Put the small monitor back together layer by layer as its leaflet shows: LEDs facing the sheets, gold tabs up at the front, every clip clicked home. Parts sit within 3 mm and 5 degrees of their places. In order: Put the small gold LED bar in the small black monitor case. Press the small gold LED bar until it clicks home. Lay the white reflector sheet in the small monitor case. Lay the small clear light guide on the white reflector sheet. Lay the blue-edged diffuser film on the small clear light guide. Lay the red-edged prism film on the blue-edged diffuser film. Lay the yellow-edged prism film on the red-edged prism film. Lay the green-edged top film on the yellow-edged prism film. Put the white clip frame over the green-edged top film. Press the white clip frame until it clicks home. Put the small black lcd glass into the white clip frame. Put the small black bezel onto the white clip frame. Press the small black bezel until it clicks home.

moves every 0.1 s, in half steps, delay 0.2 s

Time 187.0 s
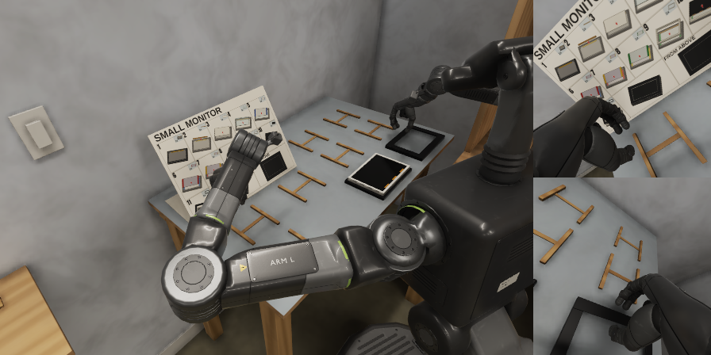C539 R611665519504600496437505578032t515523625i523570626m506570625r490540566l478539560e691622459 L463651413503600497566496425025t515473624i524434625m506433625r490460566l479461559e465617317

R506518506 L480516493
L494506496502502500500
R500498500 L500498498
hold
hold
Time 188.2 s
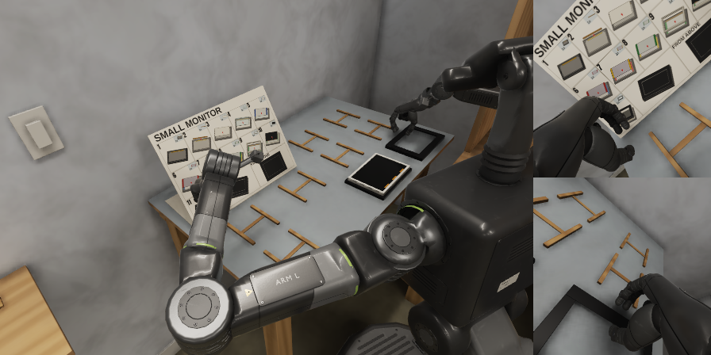C539 R613670523500600500428500569032t515523625i523570626m506570625r490540566l478539560e692624458 L455654411501600500559499419025t515473624i524434625m506433625r490460566l479461559e467619313

hold
R500500498
R500504498500498502500
R502508498
R504510500
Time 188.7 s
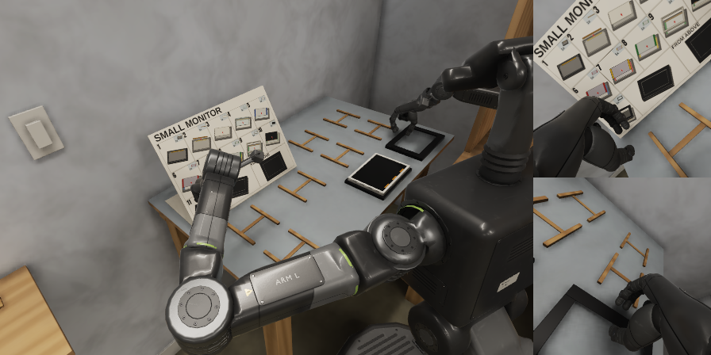C539 R613671523500600500427500569032t515523625i523570626m506570625r490540566l478539560e692624458 L455654411501600500559499419025t515473624i524434625m506433625r490460566l479461559e467619313

R504510502
R502510502
R502510500
R500510498
R502508498
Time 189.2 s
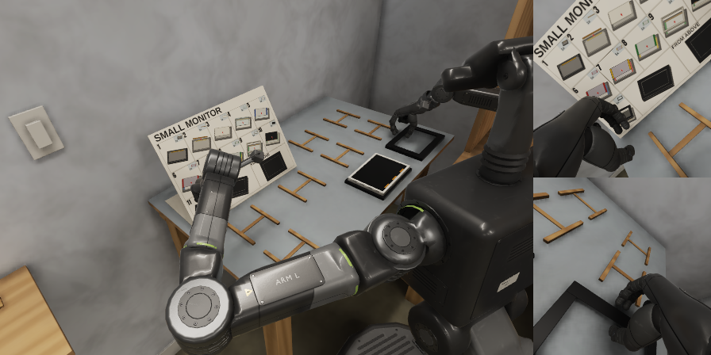C539 R613674523500600500427500569032t515523625i523570626m506570625r490540566l478539560e692625458 L456654411501600500559499419025t515473624i524434625m506433625r490460566l479461559e467619313

R500506498
R500504498
R500504500
hold
R502500500
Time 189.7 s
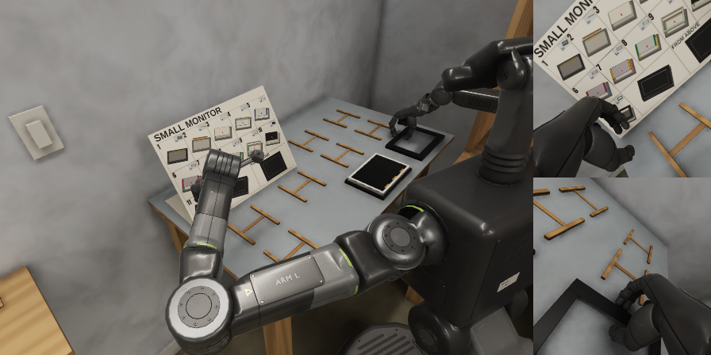C539 R613676523500600500427500569032t515523625i523570626m506570625r490540566l478539560e692626458 L456654411501600500559499419025t515473624i524434625m506433625r490460566l479461559e467619313

R502500498
R502502498
hold
R500498500i501500499
hold
Rt501500500
R502498498
hold
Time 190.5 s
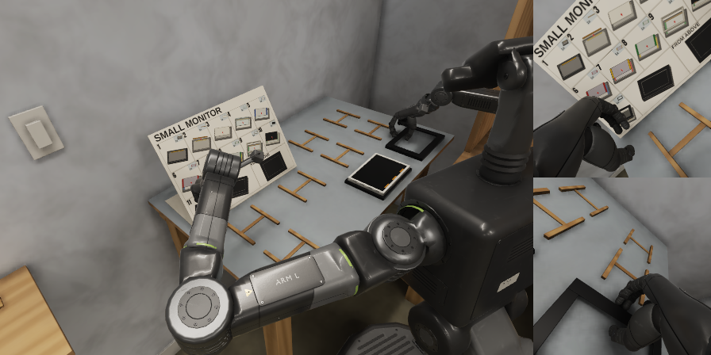C539 R613676523500600500427500569032t515523625i524570625m506570625r490540566l478539560e692626458 L456654411501600500559499419025t515473624i524434625m506433625r490460566l479461559e467619313

hold
Rt500504500i499498501m500497500
Rt500505500i499497501m500495500
Rt500505500i500496500m500495500
Rt500505500i500494500m500495500
Rt499504500i500494500m500495500
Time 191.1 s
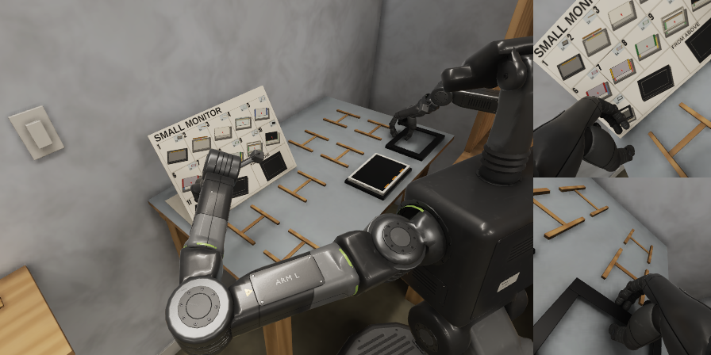C539 R613676523500600500427500569026t515527624i523568626m506567625r490540566l478539560e692626458 L456654411501600500559499419025t515473624i524434625m506433625r490460566l479461559e467619313

Rt499504500i500495500m500495500
Rt499500500i500496500m501500500
Rt500505499i500498499m500499499r500500499l501500499
Rt500506498m500498499r500500497l501500497
Rt501508498i499497499m500496499
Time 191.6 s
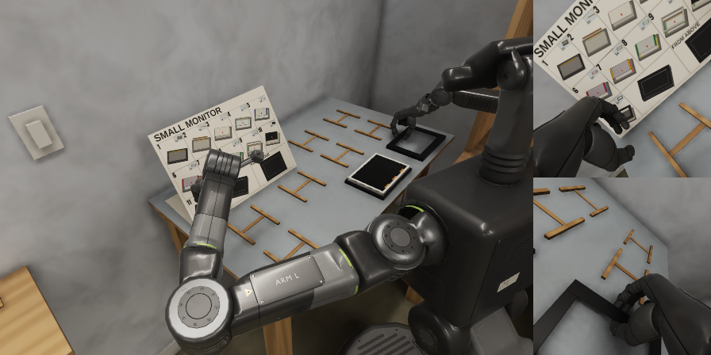C539 R613676523500600500427500569019t515529625i524562626m507563626r490540566l478539560e692626458 L455654411501600500559499419025t515473624i524434625m506433625r490460566l479461559e467619313

Rr500500497l500500497
R500496500t501506499r500501498
R500494500
R500490500
R500488498r500501498l500501499
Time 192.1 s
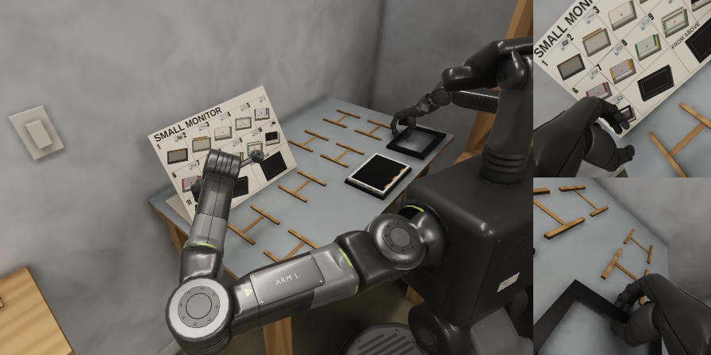C539 R613676523500600500427500569017t516530625i523562626m507562626r490540562l479539556e692626458 L456654411501600500559499419025t515473624i524434625m506433625r490460566l479461559e467619313

R500484498
R502480498
R502476500
R502472498
R500470498
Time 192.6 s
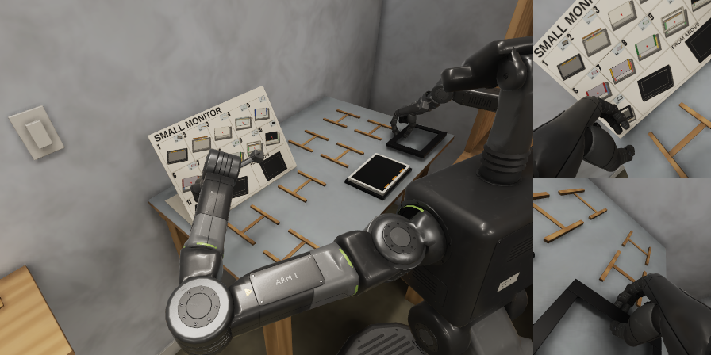C539 R613672523500600500427500569017t516530625i523562626m507562626r490541560l478540555e692625458 L456654411501600500559499419025t515473624i524434625m506433625r490460566l479461559e467619313

R500472498
R500480500
hold
hold
R498496496
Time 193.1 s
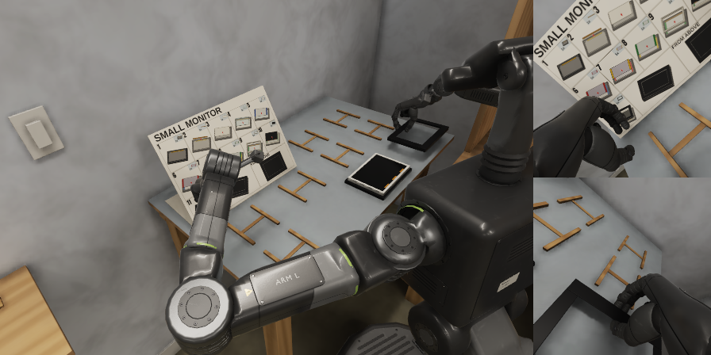C539 R613667523500600500427500569017t516530625i523562626m507562626r490541560l478540555e692624458 L455654411501600500559499419025t515473624i524434625m506433625r490460566l479461559e467619313

R483488479
R464476460502500500500
R442472436504500502500
R427476421506498502500
R419484413e483492513
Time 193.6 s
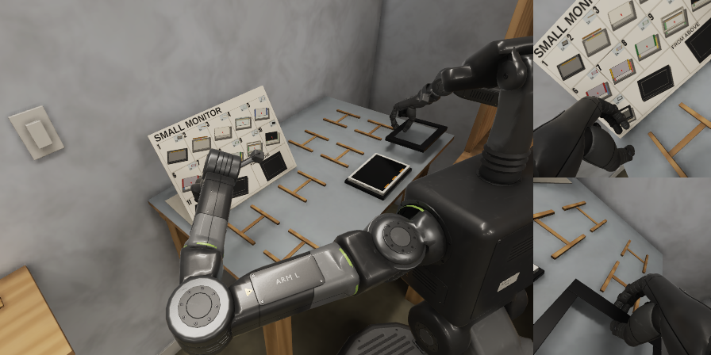C539 R605663514499600501427498569017t516530625i523562626m507562626r490541560l478540555e692623458 L456654411501600500559499419025t515473624i524434625m506433625r490460566l479461559e467619313

R417488411506498502500e471490520
R417492411506500502500
R417494411506498502500
R417496411504498502500
R419500413504498502500
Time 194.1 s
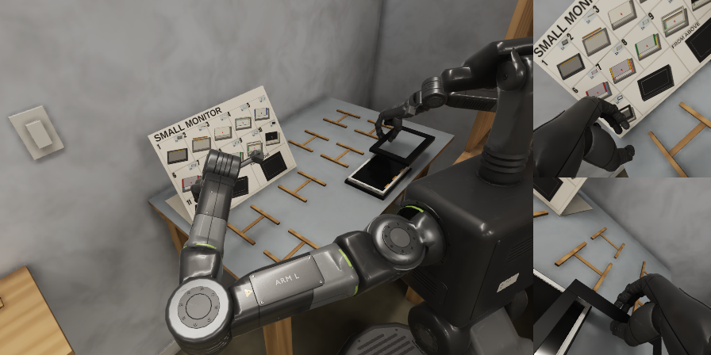C539 R587661494497600506427494568017t516530625i523562626m507562626r490541560l478540555e684622463 L455654411501600500559499419025t515473624i524434625m506433625r490460566l479461559e467619313

R425506417504500502500
R436510428504500502500e430502528
R453516447
R470518466
R487514483
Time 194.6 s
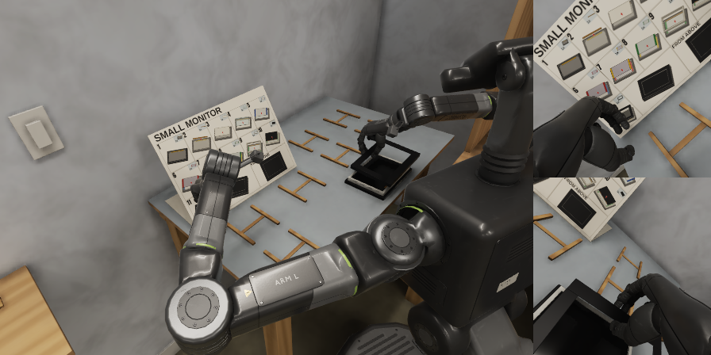C539 R568663475496599510426490567017t516530625i523562626m507562626r490541560l478540555e668623471 L455654411501600500559499419025t515473624i524434625m506433625r490460566l479461559e467619313

hold
R502498500
hold
hold
R502508502504498500500
R502518504
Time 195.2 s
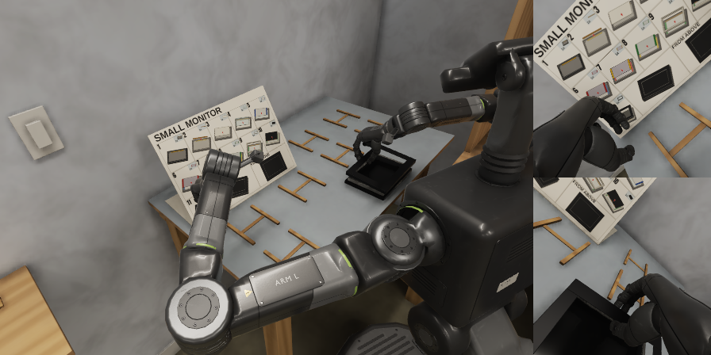C539 R567665474496599509426490567017t516530625i523562626m507562626r490541560l478540555e665624471 L455654411501600500559499419025t515473624i524434625m506433625r490460566l479461559e467619313

R502520502
R502514502
R502506502
R502500506
R504498508
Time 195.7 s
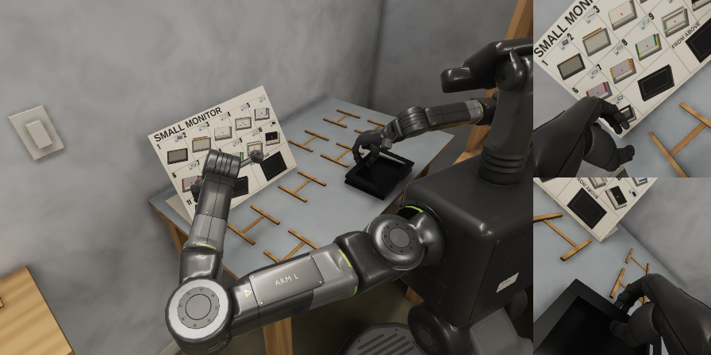C539 R567669474495599511426489566017t516530625i523562626m507562626r490541560l478540555e665626471 L455654411501600500559499419025t515473624i524434625m506433625r490460566l479461559e467619313

R504498508500500502500
R504500506
R502500504498500504500
hold
R502500502t500505499i500498500m499498500
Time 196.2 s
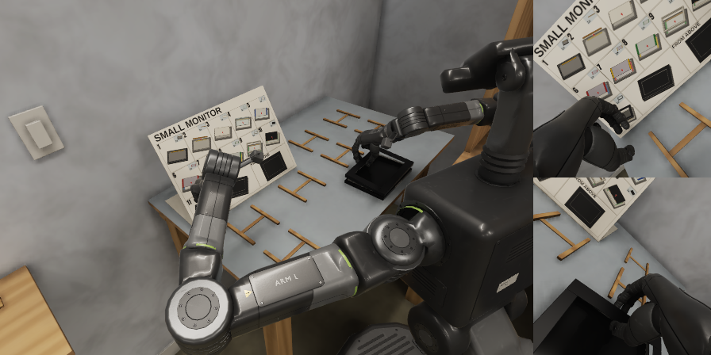C539 R567669476494599510426489566017t516530625i523562626m507561625r490541560l478540555e666627471 L455654411501600500559499419025t515473624i524434625m506433625r490460566l479461559e467619313

Rt500502500i500499500m500499500
Rt500499500i500501500m500501500
Ri500502500m500502500
Rt500499500i500503500m500503500
Rt500499500i500503500m500503500
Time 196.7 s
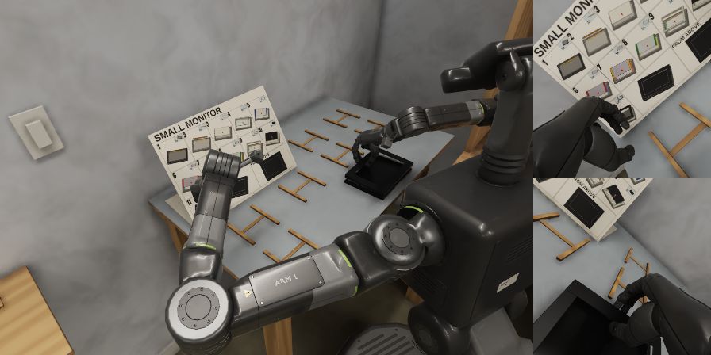C539 R567669476494599510426489566021t516527625i524563626m506563626r490541560l478540555e666627471 L455654411501600500559499419025t515473624i524434625m506433625r490460566l479461559e467619313

Rt500497500i500505500m500505500r500500501l500500501
Rt499497499i500503500r500500502l500499502
Rt499498499m500502500l501499503
Rt499501499r500500502l501499503
Rr500500502l500500502
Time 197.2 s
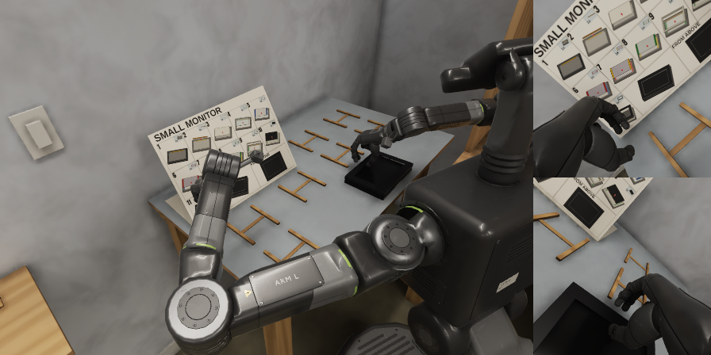C539 R567669476494599510426489566029t515524625i524567626m507568626r490541562l478539557e666627471 L455654411501600500559499419025t515473624i524434625m506433625r490460566l479461559e467619313

Rl500500502
Rt500501500r500500502
R502492498
R502486498r500499501
R502480500r500499501
R504478500
R504482500
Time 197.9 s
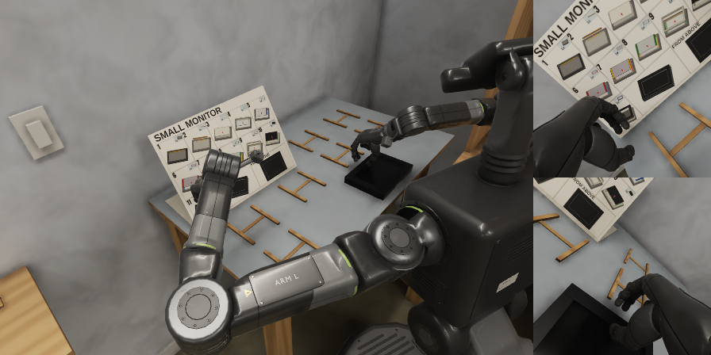C539 R567668476494599510426489566027t515526624i524567626m507568626r490541565l479539560e666626471 L455654411501600500559499419025t515473624i524434625m506433625r490460566l479461559e467619313

hold
hold
hold
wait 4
R519500485496500500500t500495500i500505499m500505499
R536500470492502498500t500489500i500511499m500511499
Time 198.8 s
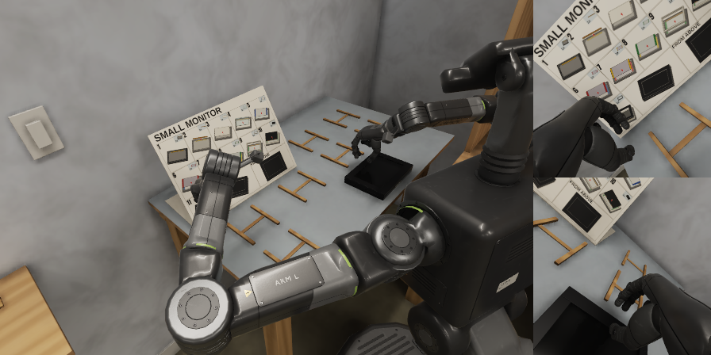C539 R567665476494599510426489566027t515526624i524567626m507568626r490540566l479539560e666625471 L455654411501600500559499419025t515473624i524434625m506433625r490460566l479461559e467619313

R549502459490502495500t500485500i500516500m500515500e533490488
R549506455488502493500t500483500i500517500m500517500
R542508463490502493500t500482500i500517500m500517500
R532506472t500482500i500517500m500517500
R517502485496500498500t500484499i500514500m500515500
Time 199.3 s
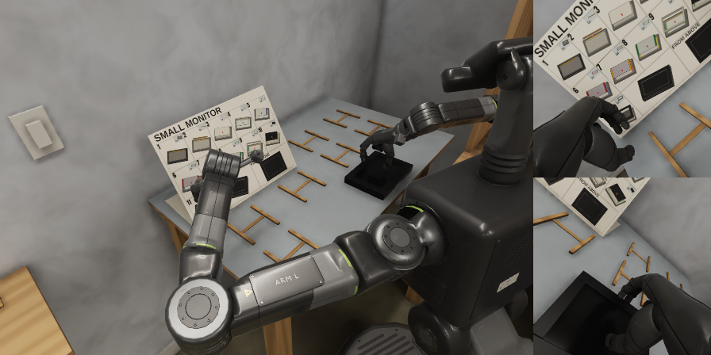C539 R577667467498600503427496568070t515505625i524590625m507589625r490540566l479539560e674624468 L455654411501600500559499419025t515473624i524434625m506433625r490460566l479461559e467619313

hold
Ri500503499
R502498500
hold
R502500500i500501500
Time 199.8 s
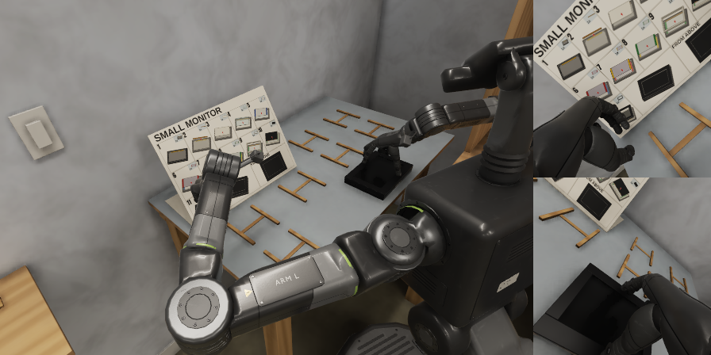C539 R579667465499600501427498568096t515489623i524604625m507604625r490540566l479539560e675624468 L455654411501600500559499419025t515473624i524434625m506433625r490460566l479461559e467619313

R500506502502500500500
R500510502
R500510502
R502510500
R502510500
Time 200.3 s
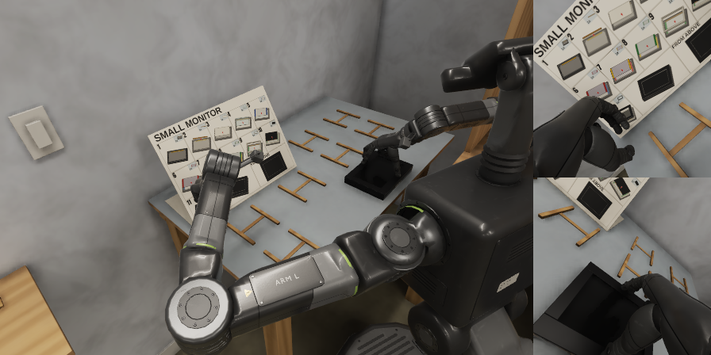C539 R579669466499600502427498568096t515489623i524605625m507604625r490540566l479539560e675625468 L455654411501600500559499419025t515473624i524434625m506433625r490460566l479461559e467619313

R502510500
R502512500
R502516498
R504520498m500501500
R504524500t501502501
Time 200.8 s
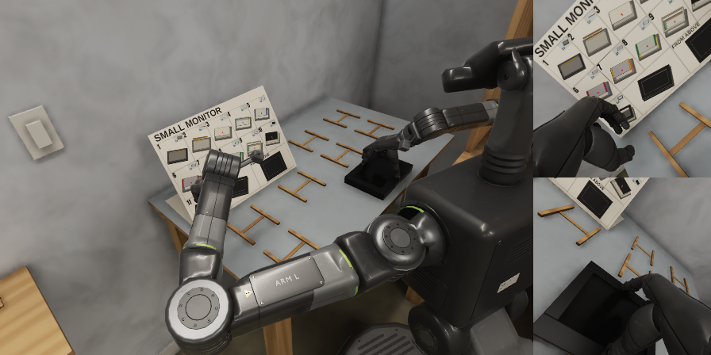C539 R578670466498600503427497568096t514488623i524605625m506604625r490540566l479539560e675626468 L455654410501600500559500419025t515473624i524434625m506433625r490460566l479461559e467619313

R504528500t502502501m500502501
R504530500
R506534498t502503501
R506538498t503504501
R500502504500500500500t503505502m501504502
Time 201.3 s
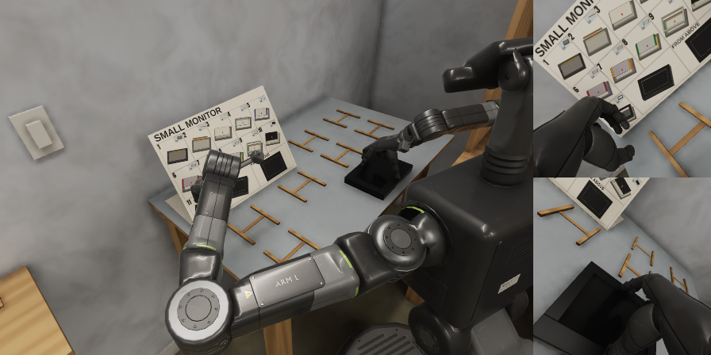C539 R578670466498600503427496568096t513487623i524605625m506603625r490540566l479539560e675627468 L456654410501600500559500419025t515473624i524434625m506433625r490460566l479461559e467619313

Rt504506502
hold
Rm500499499
R502504500
Rt502506502
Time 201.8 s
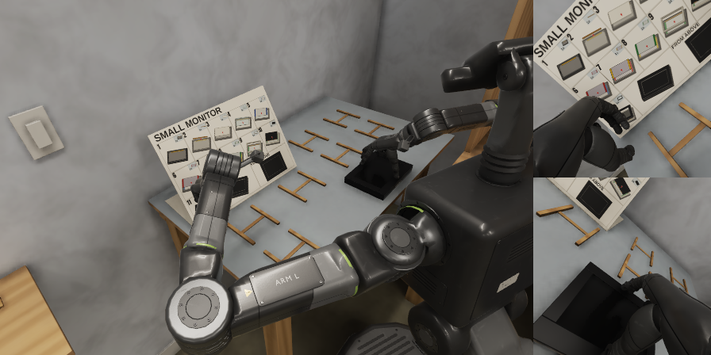C539 R578670466498600503427496568096t515488623i524605625m507606626r490540566l479539560e674627468 L456654411501600500559500419025t515473624i524434625m506433625r490460566l479461559e467619313

R502500500t502505502i500501500
R502490500
R502474500
R502458502t501503501
R502446500t499497499
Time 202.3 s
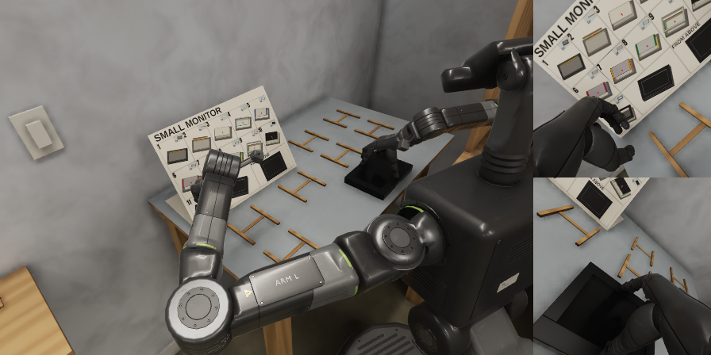C539 R578668466498600503427497568096t517492624i524604625m506606625r490540566l479539560e674626468 L455654411501600500559499419025t515473624i524434625m506433625r490460566l479461559e467619313

R502440500
R502440498t498496499
R502460500
R502482500
hold
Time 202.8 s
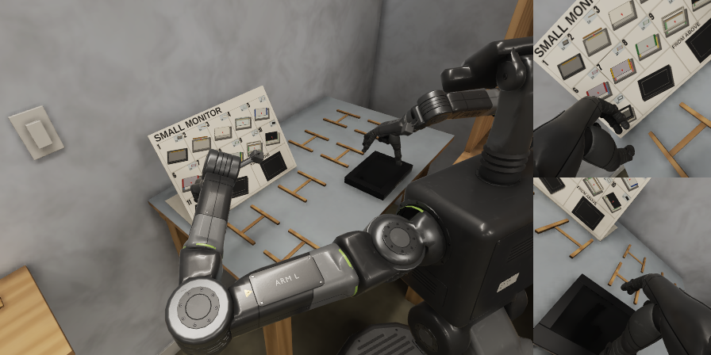C539 R578655466498600503427496568096t515488623i524604625m506606625r490540566l479539560e673620468 L455654411501600500559499419025t515473624i524434625m506433625r490460566l479461559e467619313

hold
R515480509498500500500m500501500e516484493
R533460518
R556452529496500498500
R568460534496500498500
